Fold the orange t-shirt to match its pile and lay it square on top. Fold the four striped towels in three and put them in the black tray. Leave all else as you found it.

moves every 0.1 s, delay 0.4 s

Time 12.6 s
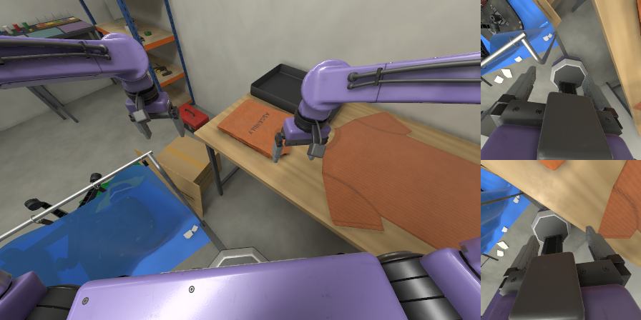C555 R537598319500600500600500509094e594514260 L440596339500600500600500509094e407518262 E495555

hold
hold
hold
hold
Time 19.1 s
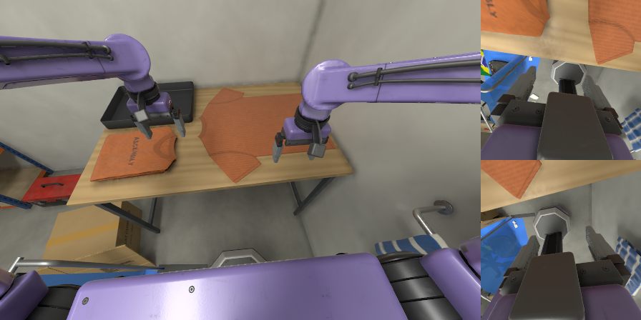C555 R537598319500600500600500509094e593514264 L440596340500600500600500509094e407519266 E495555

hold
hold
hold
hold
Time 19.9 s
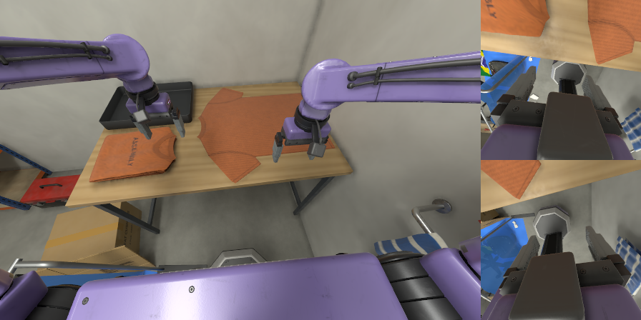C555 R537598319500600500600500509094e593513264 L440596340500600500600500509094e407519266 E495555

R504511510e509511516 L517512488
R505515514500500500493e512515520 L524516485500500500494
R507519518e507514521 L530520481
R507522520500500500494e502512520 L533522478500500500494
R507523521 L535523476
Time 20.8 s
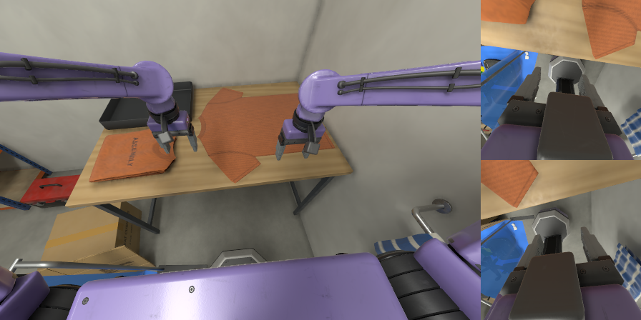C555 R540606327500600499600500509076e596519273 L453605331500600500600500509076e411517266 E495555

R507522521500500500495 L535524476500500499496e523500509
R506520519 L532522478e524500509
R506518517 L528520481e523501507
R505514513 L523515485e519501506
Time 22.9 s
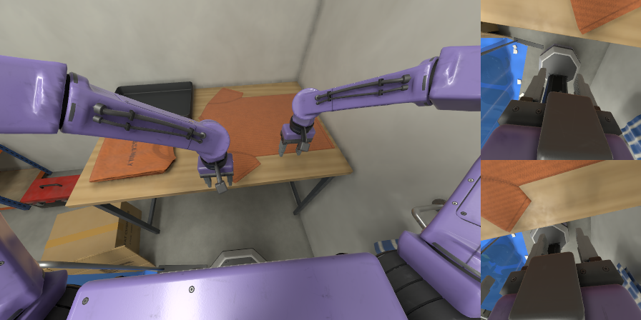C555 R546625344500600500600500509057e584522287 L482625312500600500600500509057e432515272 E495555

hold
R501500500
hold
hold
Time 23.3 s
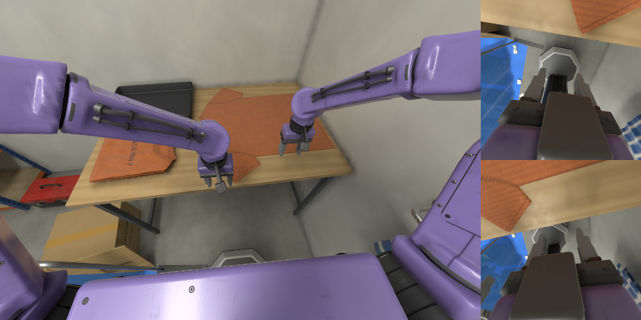C555 R546625344500600500600500509057e572516284 L482625312500600500600500509057e432515272 E495555

B500500496
B500500485
R500500500 B500500469
R502500500 B500500454
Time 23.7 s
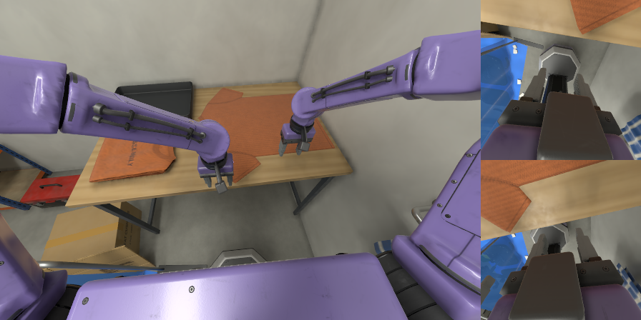C555 R546625344500600500600500509057e572516284 L482625312500600500600500509057e432515272 E495555

L502499500 B500500443
R502500499 L502499500 B500500434
R501500499 L501500500500501500500 B500500430
B500500430
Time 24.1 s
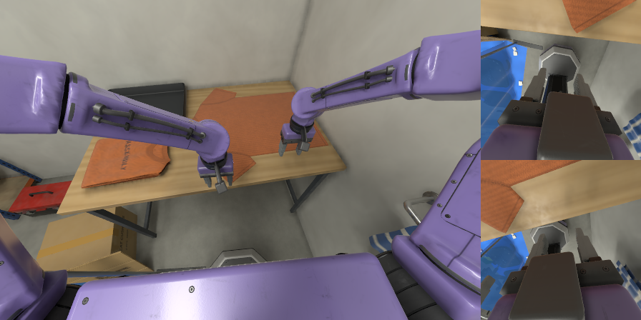C555 R546625344500600500600500509057e571517286 L482625312500600500600500509057e432515271 E495555

B500500434
B500500441
B500500452
B500500466
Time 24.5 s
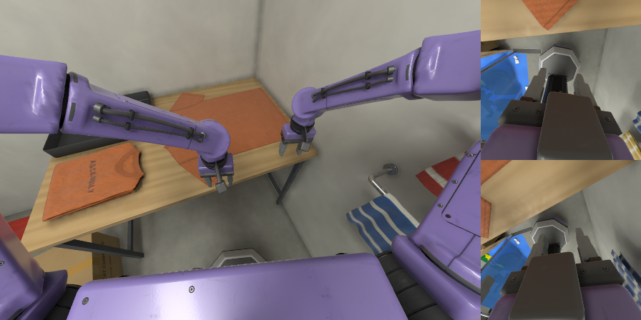C555 R546625344500600500600500509057e572516284 L482625312500600500600500508057e432515272 E495555

R498499500 B500500481
B504500495
R497500501 L498500499500499500500 B516500501
R498501502 B532500502
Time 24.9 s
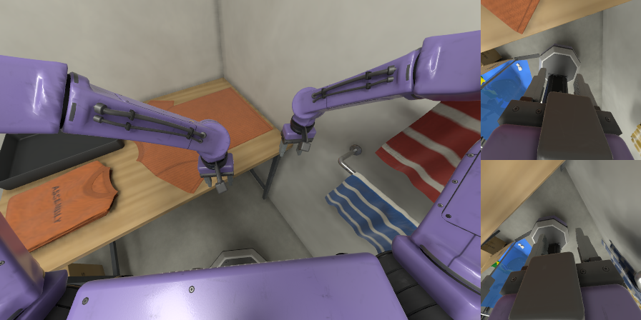C555 R546625344500600500600500509057e571516285 L482625312500600500600500508057e431515272 E495555

B545500502
B551500502
L500501504 B549500501
B539500501
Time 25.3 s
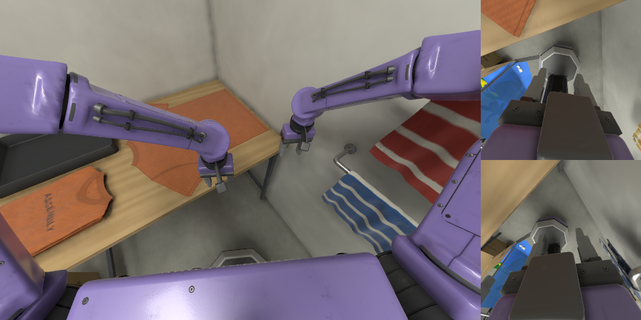C554 R546624345500600501600500509057e572517285 L482624313500600501600500509057e432515273 E495555

B524500501
B509500503
B501500511
B501500526
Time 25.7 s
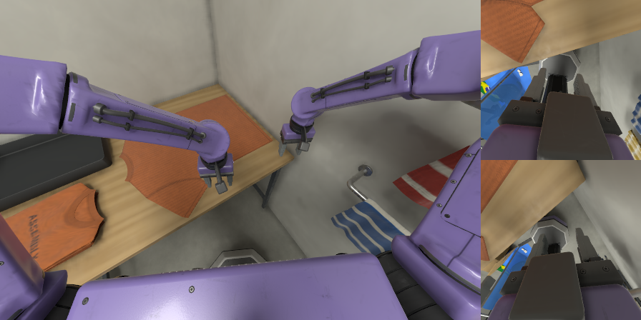C555 R546625344500600500600500509057e572516280 L482625311500600499600500509057e433515268 E495555

B505500541
R497501503 B508500554
L497502503 B509501564
B509501570
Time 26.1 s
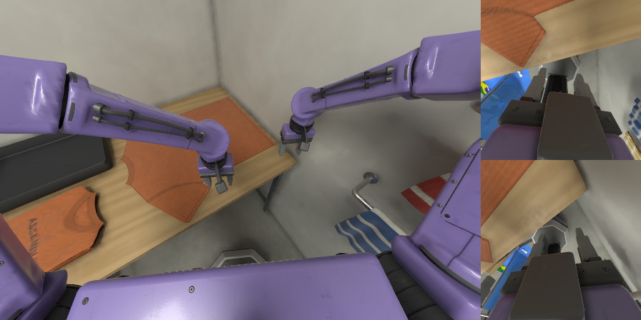C555 R545625345500600501600500509057e572517285 L482624312500600500600500509057e432515274 E495555

B509501572
B509501570
B508501566
B507501557
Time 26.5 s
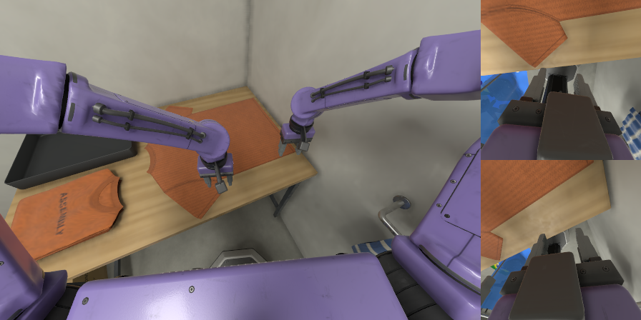C555 R545625344500600500600500509057e573516281 L482625312500600500600500509057e434515273 E495555

B506500546
B505500533
B503500518
R502500499 L502499499
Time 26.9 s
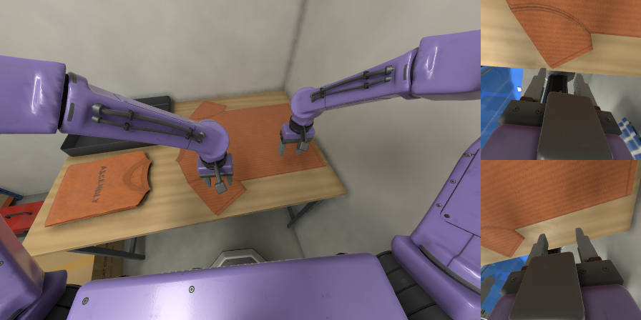C555 R545625344500600500600500509057e572517284 L482625312500600500600500509057e432515272 E495555

hold
hold
L500500500
hold
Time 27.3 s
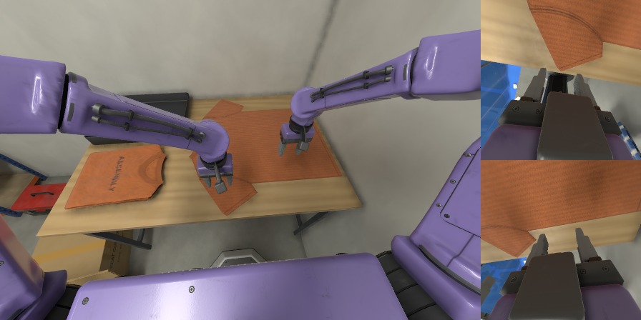C555 R545625344500600500600500509057e572517284 L482625312500600500600500509057e433515272 E495555

hold
hold
hold
R508500500 L501501499
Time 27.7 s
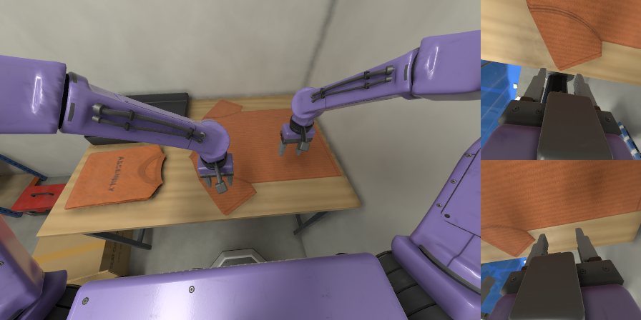C555 R546625344500600500600500509057e572517285 L482625312500600500600500509057e432515272 E495555

R518501500 L502502498
R531503500 L503504496
R541505500 L505507495
R548509501 L506511495
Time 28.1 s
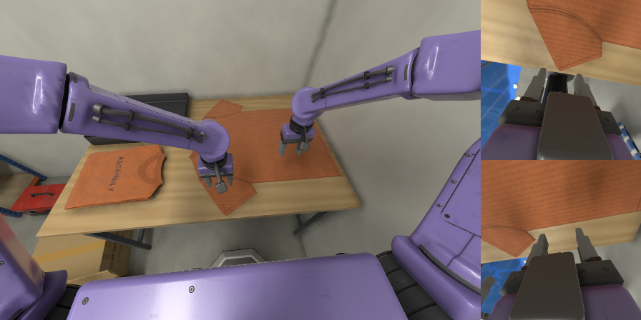C555 R546625344500600500600500509057e572517285 L482625312500600500600500509057e432515272 E495555

R551512501 L506515495
R551517501 L505518495
R548520501e527514502 L505521495
R544523500 L505523495
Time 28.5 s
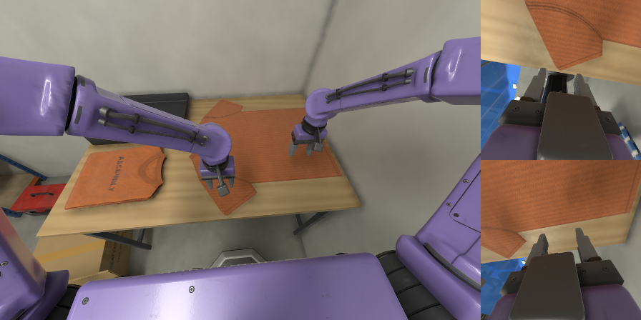C555 R560626345500600500600500509057e580518283 L483627310500600500600500509057e435515273 E495555

R541525500 L505525496
R537528500 L505527497
R533529500 L504529497
R528531500 L504530498
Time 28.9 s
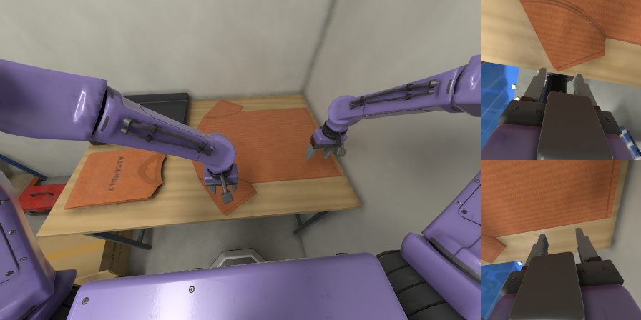C555 R576632345500600500600500509057e587521283 L485634309500600500600500509057e438517275 E495555

R525533499 L503532498e518517514
R519535499 L503533498e518519514
R515535499 L502532498e518519513
R510529500 L502526499
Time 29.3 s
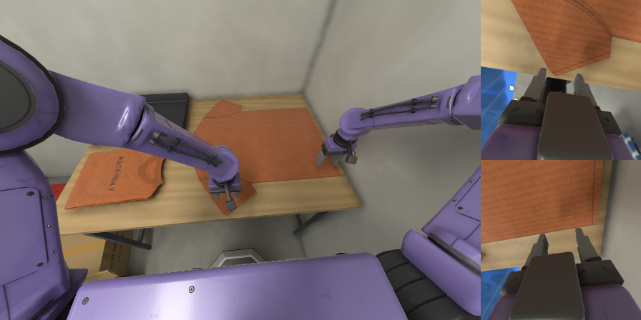C555 R590643345500600500600500509057e595527286 L487644308499600500600501509057e445521279 E495555

R506522500500499500500 L501520499
R503512500 L501511500
hold
hold
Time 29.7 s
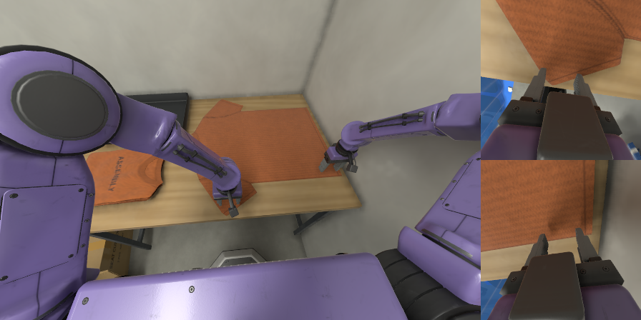C555 R597656345500600500600500509057e599536290 L488656307500600500600501509057e452528285 E495555

hold
hold
hold
R500501500 L500501500
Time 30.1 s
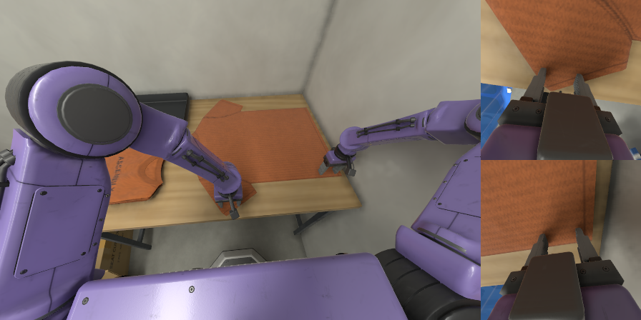C555 R598660345500600500599500510057e600540293 L489660307500600500600500509057e456531287 E495555

R499502500 L500502500
R499503500 L500503500
R500503500 L500503500
R500503500
R500503500 L500502499
L500503500
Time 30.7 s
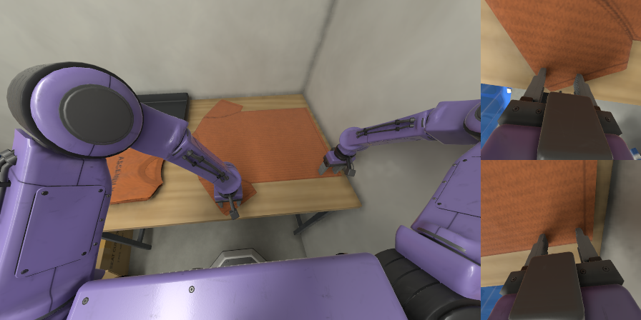C555 R598661345500600500599500510057e600540293 L489661307500600500600500509057e456531287 E495555

hold
L500502500
hold
R500503500
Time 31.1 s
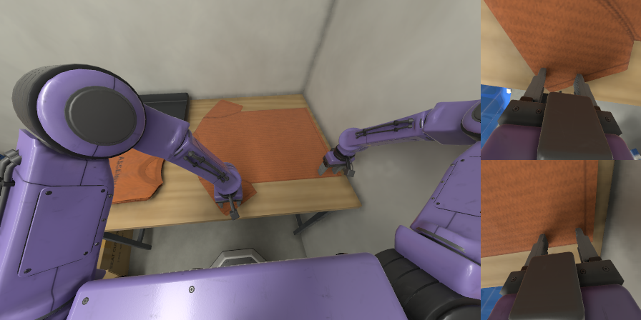C555 R598662345500600500599500510057e600541294 L489662307500600500600500509057e456532287 E495555

hold
hold
R500503500500500500493 L500502500500499500493
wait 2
L499503500
R500503500499500500493 L499503500499501501493
L499502500
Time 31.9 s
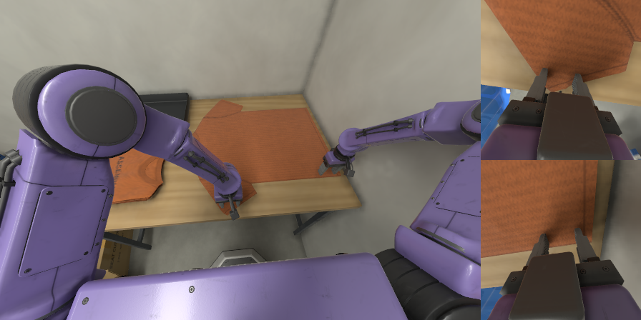C555 R598662345500600501599500510050e600540294 L489662307500600500599500510050e456532287 E495555

L500502500500500500500
hold
R501503500500500500493 L500503500500500500494
hold
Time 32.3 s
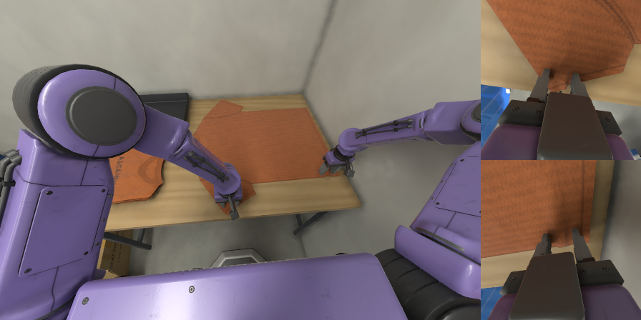C555 R598662345500600500599500510044e599541294 L489662307500600500600500510044e456532288 E495555

L500502500
hold
R501503499499500500494 L500502500500500501492
L500503500
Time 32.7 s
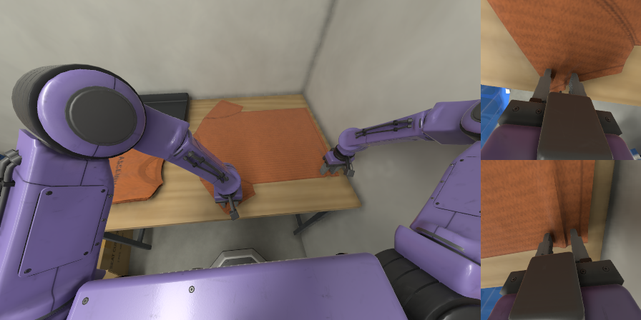C555 R598662345500600501599500510037e599541294 L489662307500600500600500510038e456532287 E495555

hold
hold
R500503500500500500492 L500502500499500500494
hold
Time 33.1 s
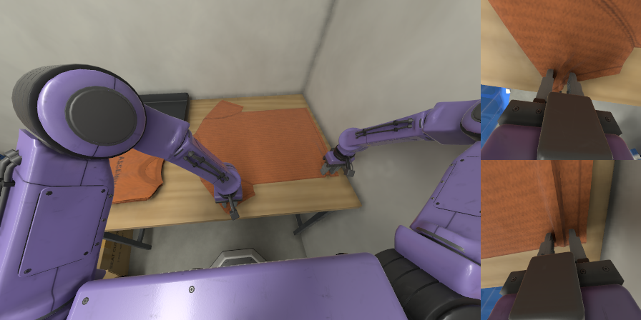C555 R598662345500600500599500510031e600540294 L489662307500600500600500510030e457532287 E495555

hold
L499503500
R501504499499500500494 L499503500500500500493
hold
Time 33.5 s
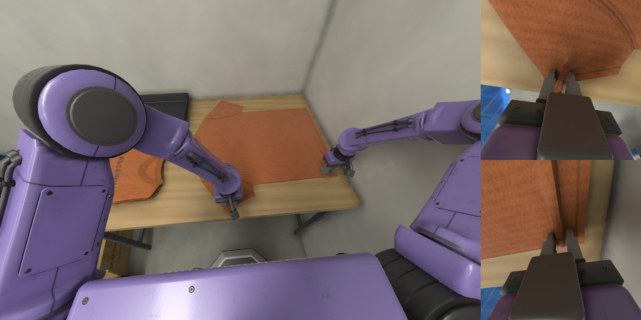C555 R598662345500600501599500510024e599540294 L489662307500600500599500510025e457532287 E495555

R500503499
hold
R500503500500501500492 L500502500500500501493
hold
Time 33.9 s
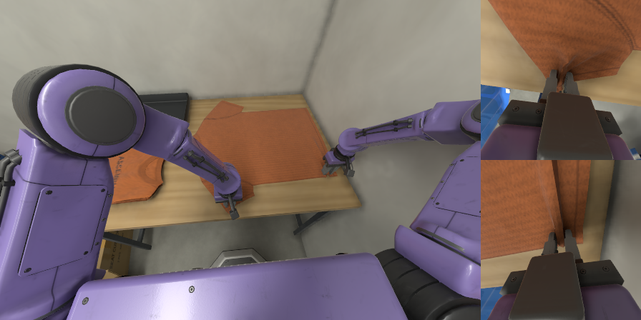C555 R598662345500600500599500510019e599541294 L489662307501600500599499510018e456532287 E495555

hold
L499503500
R501503500499500500495 L499503500499500500496
hold
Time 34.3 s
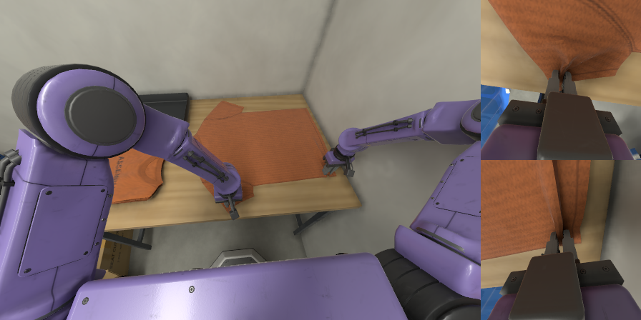C555 R598662345500600501600500510012e599540294 L489662307500600500599500510012e456532287 E495555

hold
hold
hold
L500502500500500501500
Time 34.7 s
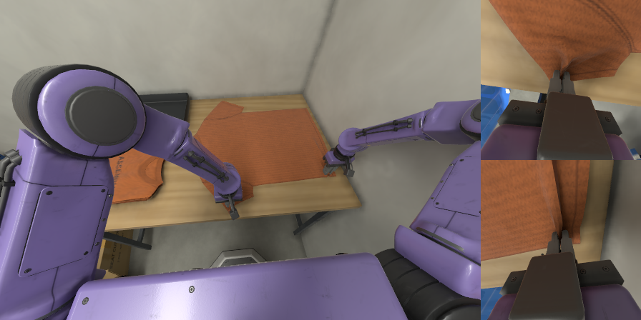C555 R598662345500600500600500509007e599540294 L489662307501600500599499510007e456532287 E495555

hold
L500503500
hold
hold
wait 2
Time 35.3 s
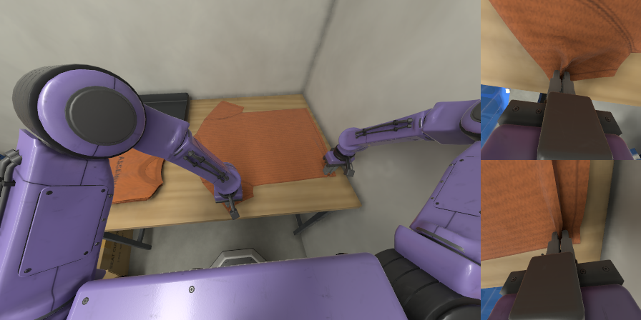C555 R598662345500600500600500509007e599541294 L489662307500600500599500510007e456532287 E495555

hold
hold
hold
hold
hold
L499502500
R500504499
L499503500
R500503499
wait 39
R500501497499499500500 L499500497499501500500
R498498494498499500500 L498497495498501500500
R497495490496500500500 L498494491497501501500
R495493486495500500500 L497492488496500501500
R494494482494500499500 L496494484495500500500
